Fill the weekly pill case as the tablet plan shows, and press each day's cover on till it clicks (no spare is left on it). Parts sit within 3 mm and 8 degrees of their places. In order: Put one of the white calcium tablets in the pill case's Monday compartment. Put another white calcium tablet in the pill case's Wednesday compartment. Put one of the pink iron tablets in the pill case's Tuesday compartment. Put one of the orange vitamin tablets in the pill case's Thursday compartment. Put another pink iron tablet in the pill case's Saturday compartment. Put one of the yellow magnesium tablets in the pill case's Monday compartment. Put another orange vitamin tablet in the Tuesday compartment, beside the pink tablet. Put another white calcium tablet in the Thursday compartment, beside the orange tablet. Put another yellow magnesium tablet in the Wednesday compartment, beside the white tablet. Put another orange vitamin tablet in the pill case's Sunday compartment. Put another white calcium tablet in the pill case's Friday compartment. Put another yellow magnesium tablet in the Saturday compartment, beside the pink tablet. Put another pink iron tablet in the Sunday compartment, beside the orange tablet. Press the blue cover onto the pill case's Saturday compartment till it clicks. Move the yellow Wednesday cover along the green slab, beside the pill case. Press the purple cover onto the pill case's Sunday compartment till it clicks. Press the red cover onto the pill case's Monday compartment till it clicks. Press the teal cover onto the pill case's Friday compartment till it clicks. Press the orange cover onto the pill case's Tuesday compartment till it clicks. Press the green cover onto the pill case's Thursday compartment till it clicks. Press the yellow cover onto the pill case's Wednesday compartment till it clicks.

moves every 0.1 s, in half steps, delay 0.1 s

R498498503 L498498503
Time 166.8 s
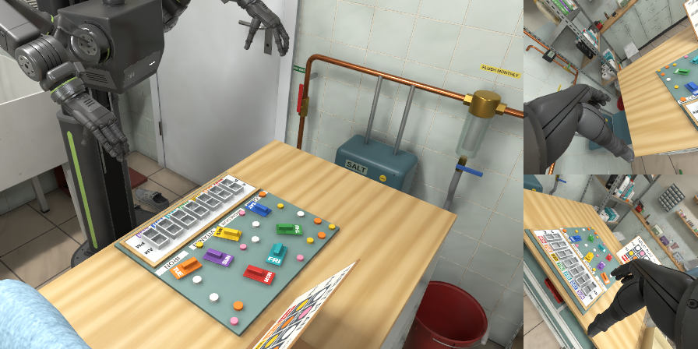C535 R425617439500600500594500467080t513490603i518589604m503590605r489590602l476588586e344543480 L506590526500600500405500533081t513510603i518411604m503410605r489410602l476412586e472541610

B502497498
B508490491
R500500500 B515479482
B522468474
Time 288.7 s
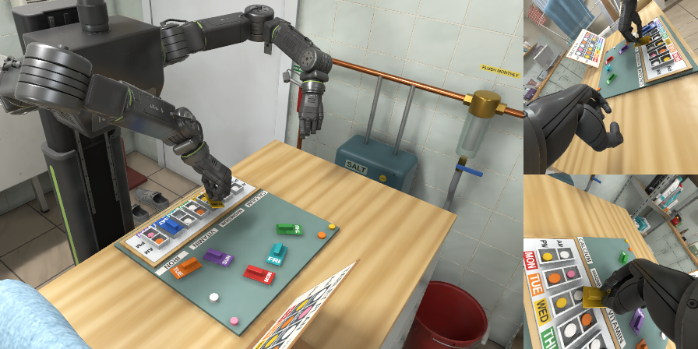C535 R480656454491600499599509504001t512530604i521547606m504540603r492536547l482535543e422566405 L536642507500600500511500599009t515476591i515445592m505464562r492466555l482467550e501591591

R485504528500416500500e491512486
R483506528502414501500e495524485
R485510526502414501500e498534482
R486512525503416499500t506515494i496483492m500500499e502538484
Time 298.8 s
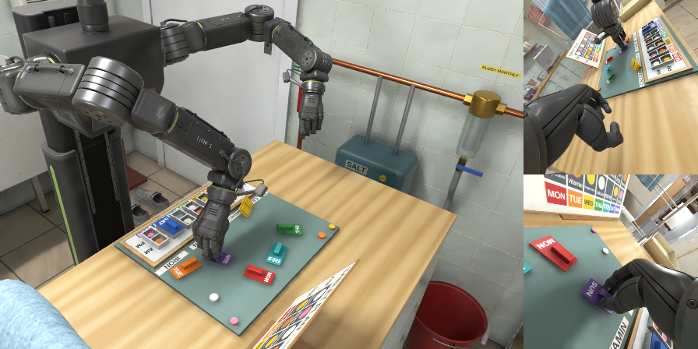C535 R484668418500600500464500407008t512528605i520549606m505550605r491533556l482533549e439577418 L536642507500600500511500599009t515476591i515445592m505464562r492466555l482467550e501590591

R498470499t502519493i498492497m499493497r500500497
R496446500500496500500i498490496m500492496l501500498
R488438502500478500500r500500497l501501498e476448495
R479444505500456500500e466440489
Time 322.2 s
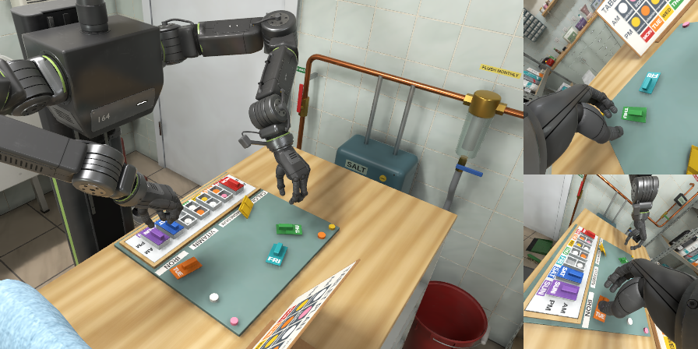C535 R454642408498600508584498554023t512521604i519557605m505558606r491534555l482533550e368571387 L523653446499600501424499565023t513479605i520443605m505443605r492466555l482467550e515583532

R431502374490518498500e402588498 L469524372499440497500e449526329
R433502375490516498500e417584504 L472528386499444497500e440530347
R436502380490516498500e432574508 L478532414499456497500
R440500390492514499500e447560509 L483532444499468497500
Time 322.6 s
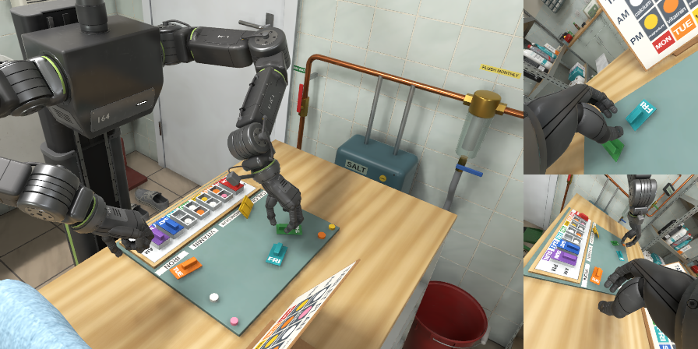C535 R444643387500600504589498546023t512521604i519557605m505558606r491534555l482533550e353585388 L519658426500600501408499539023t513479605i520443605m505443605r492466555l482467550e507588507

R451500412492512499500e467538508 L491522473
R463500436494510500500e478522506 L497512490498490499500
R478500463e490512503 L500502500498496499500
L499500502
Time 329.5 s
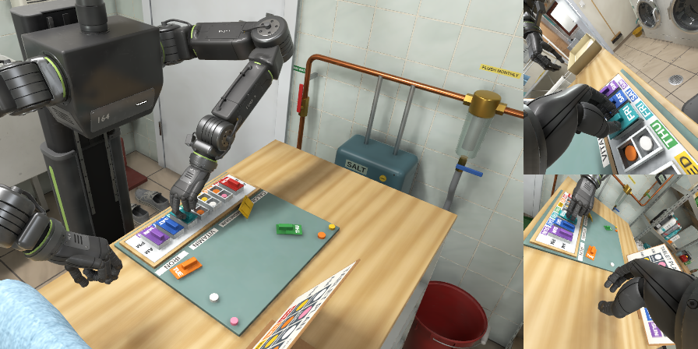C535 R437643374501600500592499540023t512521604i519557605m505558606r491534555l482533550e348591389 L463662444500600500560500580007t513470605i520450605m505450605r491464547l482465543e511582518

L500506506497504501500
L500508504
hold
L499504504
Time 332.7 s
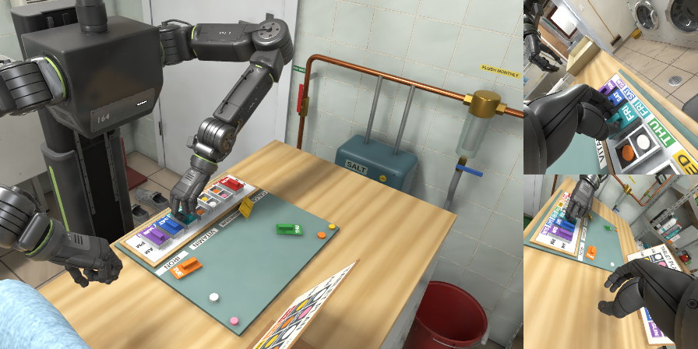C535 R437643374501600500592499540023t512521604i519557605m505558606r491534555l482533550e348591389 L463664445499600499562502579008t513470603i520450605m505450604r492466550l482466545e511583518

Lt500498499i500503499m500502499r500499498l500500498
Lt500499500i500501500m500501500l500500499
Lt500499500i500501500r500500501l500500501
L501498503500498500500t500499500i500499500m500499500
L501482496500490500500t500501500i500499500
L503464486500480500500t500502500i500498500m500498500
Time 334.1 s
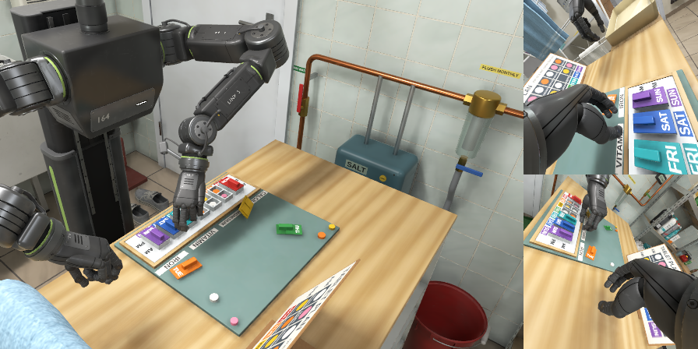C535 R437643374501600500592499540023t512521604i519557605m505558606r491534555l482533550e348591389 L467657427500600500497500600022t512478604i520443605m506443605r492466553l482468548e505583506

L512502425498416499500r500500502l500500501
L513506430498416499500l500500501e447544423
L511514440500426500500l500500501e451562433
L507522455500438500500e460576448
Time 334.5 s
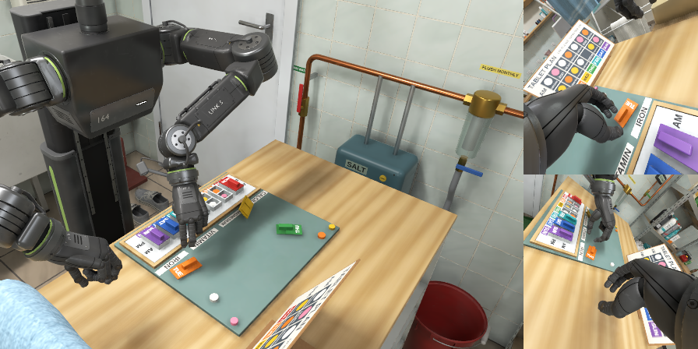C535 R437643374501600500592499540023t512521604i519557605m505558606r491534555l482533550e348591389 L469658414500600500452500588023t512478605i520443605m506443605r492466555l482468549e497589494

L503520475501460498500e473562470
L501512492501478498500
hold
hold
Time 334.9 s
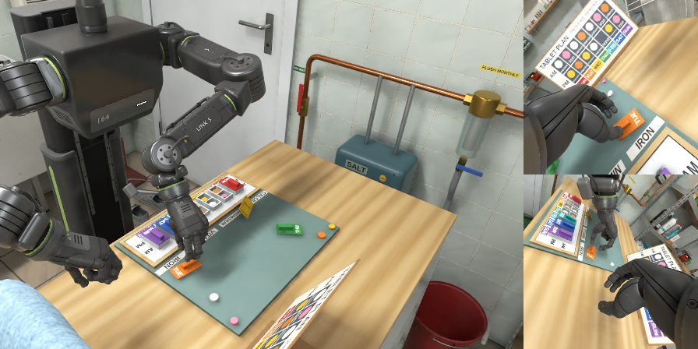C535 R437643374501600500592499540023t512521604i519557605m505558606r491534555l482533550e348591389 L469660410500600500434500575023t512478605i520443605m506443605r492466555l482468550e494597490

L499500502
hold
hold
hold
L499508502
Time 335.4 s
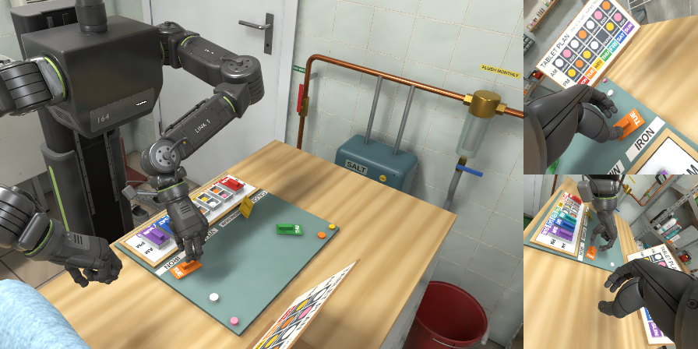C535 R437643374501600500592499540023t512521604i519557605m505558606r491534555l482533550e348591389 L469661409500600500434500575023t512478605i520443605m506443605r492466555l482468550e494597490

L501516503e498526499
L501528503e500544504
L501534503e500556506
L501534503e498554506
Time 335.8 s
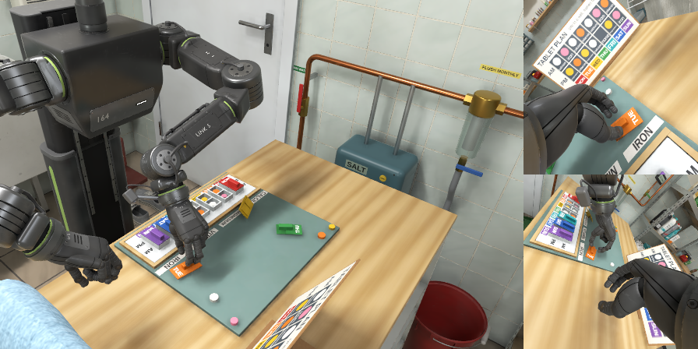C535 R437643374501600500592499540023t512521604i519557605m505558606r491534555l482533550e348591389 L470664409500600500434500575023t512478605i520443605m506443605r492466555l482468550e494602490

L499526502e499544508
L499516502e498534506
Le497528503
hold
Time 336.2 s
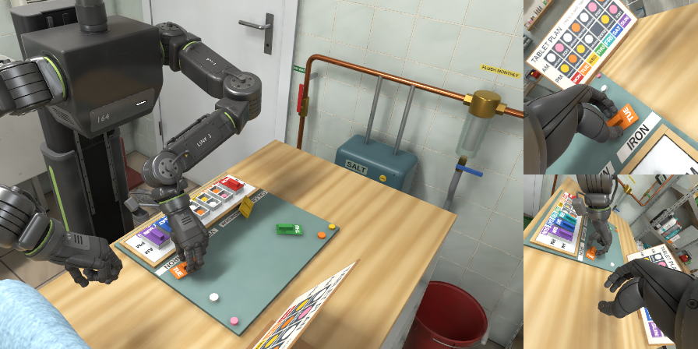C535 R437643374501600500592499540023t512521604i519557605m505558606r491534555l482533550e348591389 L470668409500600500434500575023t512478605i520443605m506443605r492466555l482468550e494609491

L499502504
hold
hold
hold
Lt500496500i500503500m500502501
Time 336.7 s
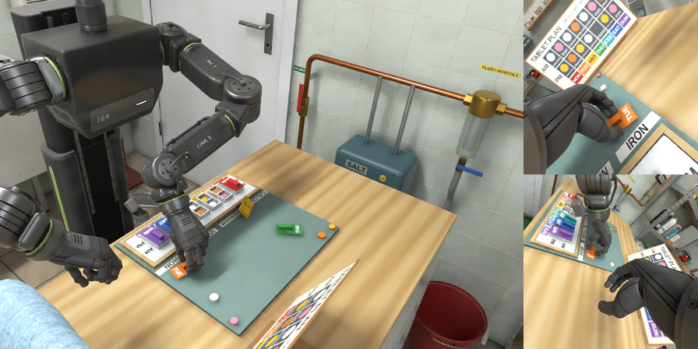C535 R437643374501600500592499540023t512521604i519557605m505558606r491534555l482533550e348591389 L470668409500600500434500575023t512478605i520443605m506443605r492466555l482468550e493610491

L501498503t500494500i500505500m500504501e500512504
Lt500494500i500505500m500504500
Lt500494500i500505500m500506500
L499498502500498500500t500494500i500505500m500506500
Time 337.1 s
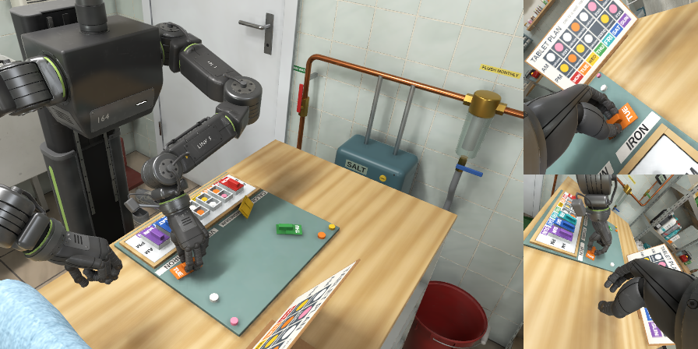C535 R437643374501600500592499540023t512521604i519557605m505558606r491534555l482533550e348591389 L470668409500600500434500575011t512472605i520448605m506448605r492466555l482468550e494611492

Lt500494500i500505500m500505500
Lt501495498i499502499m500502499
L499500504t502488495i499505498m499505497r500500498l500499499
Lt502482492i498508496m499508495l501500498
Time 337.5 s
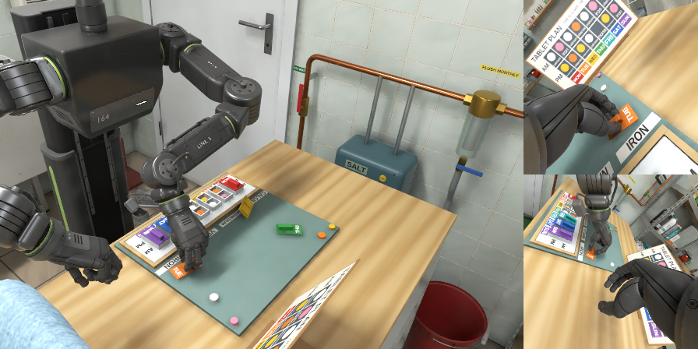C535 R437643374501600500592499540023t512521604i519557605m505558606r491534555l482533550e348591389 L470668409500600500433500574008t512471605i520450606m506450606r492466555l482467549e493611491

L500494504t502481493r500500497l501499498
L501472503i498509497m500508496l501499498
L502446507498504499500t502482493r500500498l501500498
L506430535498522499500i499509497r500500498l500500498e538434528
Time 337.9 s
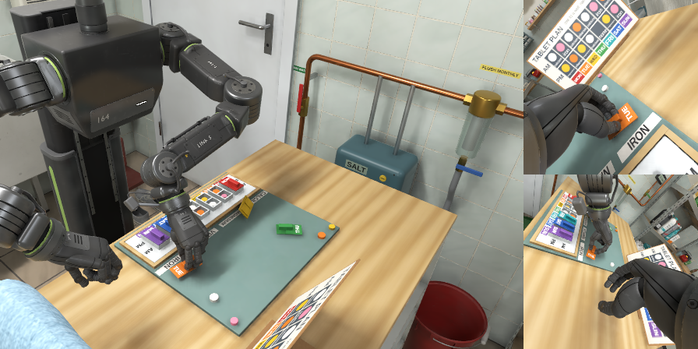C535 R437643374501600500592499540023t512521604i519557605m505558606r491534555l482533550e348591389 L470665409500600500433500574007t513470604i519450605m506450605r492466552l483467547e494610492

L514432568500544500500r500500498l500500498e567416565
L520452602500562500500e584426602
L524474624501574503500r500500498l500500498e586462631
L525490632501580503500
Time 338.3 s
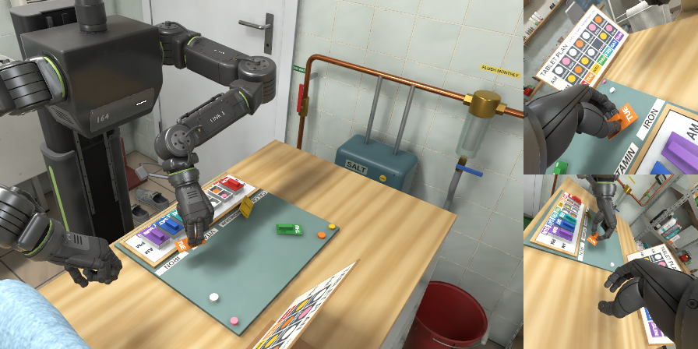C535 R437643374501600500592499540023t512521604i519557605m505558606r491534555l482533550e348591389 L473656422501600499457501590007t513470604i520450605m506450605r492466550l482467545e506599505

L526496635501584503500
L526500637500584500500r500499498l500499499
L526500637502584501500
L526500637502584501500
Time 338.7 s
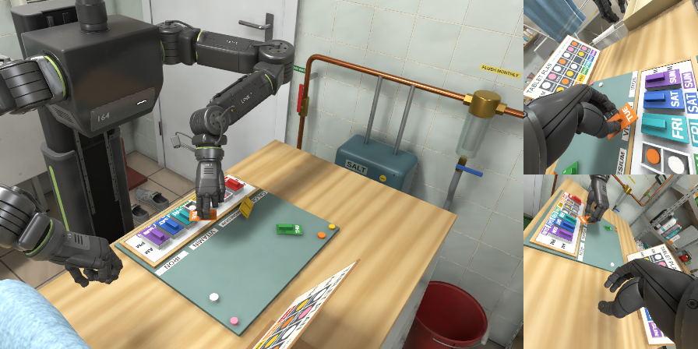C535 R437643374501600500592499540023t512521604i519557605m505558606r491534555l482533550e348590389 L477656444501600500502500600007t513470604i520450605m506450605r492465548l482466543e516596530

L526500635501584503500
L527504629499582502500r499499499l500499500
L525512617497576503500
L517526588499558502500
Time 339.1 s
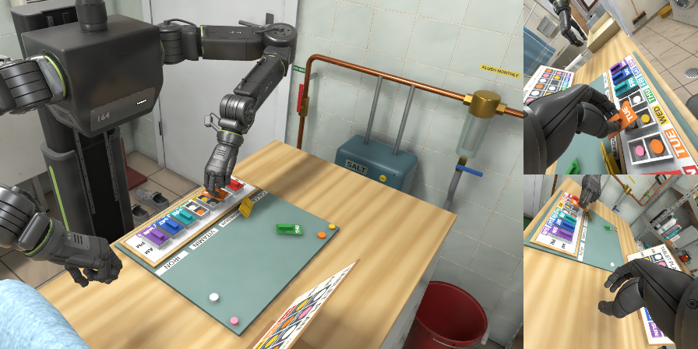C535 R437643374501600500592499540023t512521604i519557605m505558606r491534555l482533550e348590389 L481657464501600500546499589007t513470604i520450605m506450605r491464547l482465543e516593552

L510536556499536502500
L503532529
hold
hold
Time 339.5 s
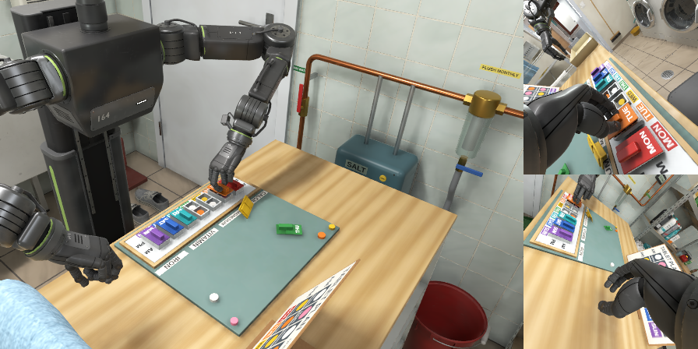C535 R437643374501600500592499540023t512521604i519557605m505558606r491534555l482533550e348590389 L483662471500600500559500580007t513470604i520450605m506450605r491464547l482465543e516596557

L499502504500502500500
hold
hold
hold
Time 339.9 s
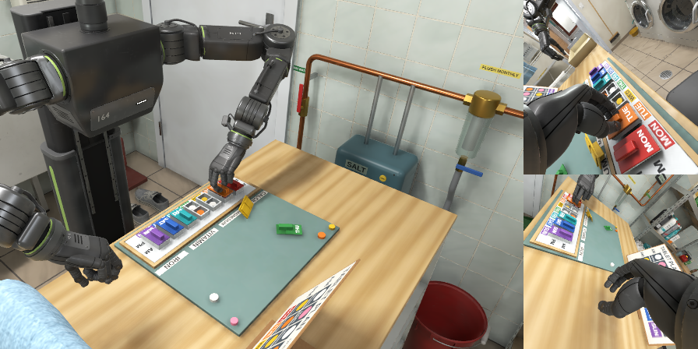C535 R437643374501600500592499540023t512521604i519557605m505558606r491534555l482533550e348590389 L483662471500600500560500580007t513470604i520450605m506450605r491464547l482465543e516596557

L499498502
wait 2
L500500500502498501500
L500502500
L500506500
L499510502502500501500
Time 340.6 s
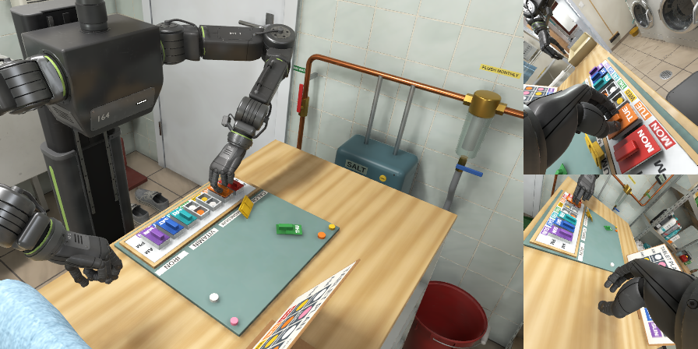C535 R437643374501600500592499540023t512521604i519557605m505558606r491534555l482533550e348590389 L483663471499600501560500580007t513470604i520450605m506450605r491464547l482465543e516596557

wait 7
Lt501491497i499505498m499504498
Lt500499500i500501500m500501500
Lt500501500i500499500m500499500
Lt500502500i500498500m500498500
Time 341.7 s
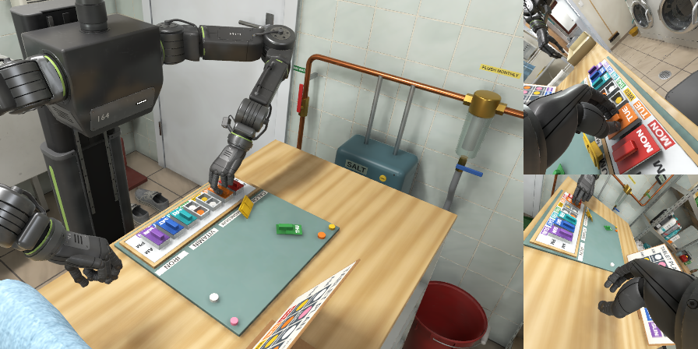C535 R437643374501600500592499540023t512521604i519557605m505558606r491534555l482533550e348590389 L483663471499600501560499580010t512471605i520449605m506449605r491464547l482465543e516597556

Lt500502500i500497500m500498500
Lt500502500m500498500
Lt500503500i500497500m500498500
L499502502m500498500
L499504502t500503500
L499508502
L499512502m501499500
L499518502t500503501
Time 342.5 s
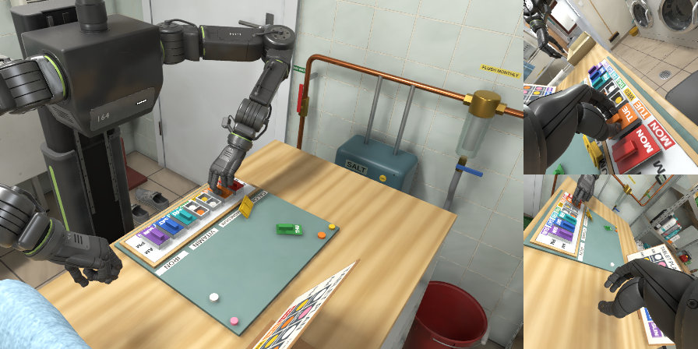C535 R437643374501600500592499540023t512521604i519557605m505558606r491534555l482533550e348590389 L483664471499600501560499580013t512473604i520447605m506447604r491464547l482465543e516597556

L501522503t501500500m499500500r500502509l501502507
L500526504t501492498i499502499m499503499r500502507l501502506
L501526503t502486496i499505499m499506498r500500503l500501503
Lt502484495i499507499m499507498r500500498l500500498
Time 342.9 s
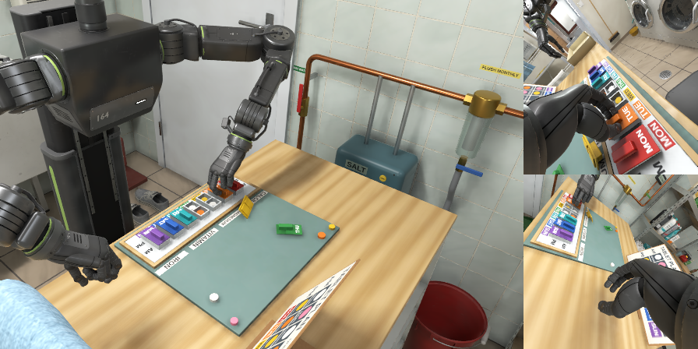C535 R437643375501600500592499540023t512521604i519557605m505558606r491534555l482533550e348590389 L482664471499600501560499580013t512473603i520447604m505448604r491466554l482467548e516597556

L501518503
L501508503t502485495i499507498r500500498l501499498e501498503
L500502504t502486496m500503499r500500498l501499498e500496500
L500500504t501489497i499504499m500502499r500499498e500494500
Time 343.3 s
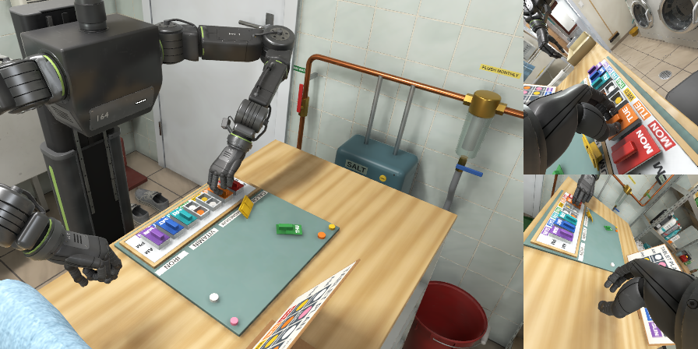C535 R437643374501600500592499540023t512521604i519557605m505558606r491534555l482533550e348591389 L483664471499600501560499580008t513471603i520450604m505450604r491466551l482466546e516597556

Lt501493498i500501500m500502499r500499498l500500498
Lt500496499i500501500m500501500r500499498
Lt500498500i500499500m501500500l500499499
Lt500499500r500499500l500500501
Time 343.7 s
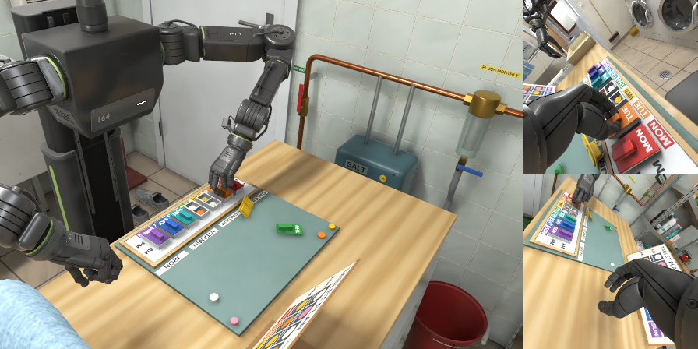C535 R437643374501600500592499540023t512521604i519557605m505558606r491534555l482533550e348591389 L483664471499600501560499580009t513471604i520449604m505449604r492465548l482466543e516596556

Lt500499500m500499500r500500501
L499502502499498502500t500499500m499500500l500501500
L502498501t500501500r500501500l500500499
L509478495500494500500i500499500m500499500r500500499
L523458485500488500500t500502500i500498500m500498500
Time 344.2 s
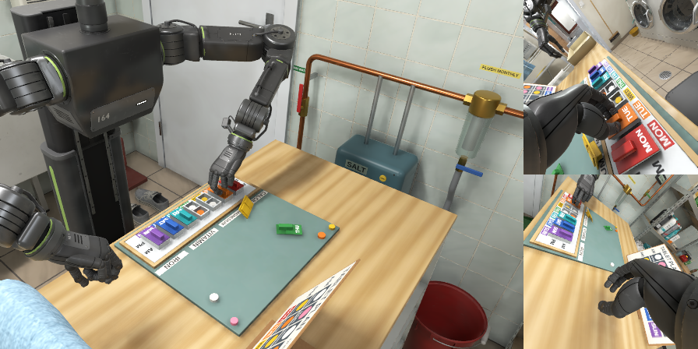C535 R437643374501600500592499540023t512521604i519557605m505558606r491534555l482533550e348591389 L483664471498600501559500581011t513472604i520448604m505448604r492465549l482466544e516596556

L553456465498476499500t500503500i500497500m500497500
L581466446498464499500t500504500m500497500r500500502l500500501
L602482433498454499500t500504500i500498500r500501504l500500503e504486463
L613492426499450497500t500504501i500498501m500498501r500501503l500501502
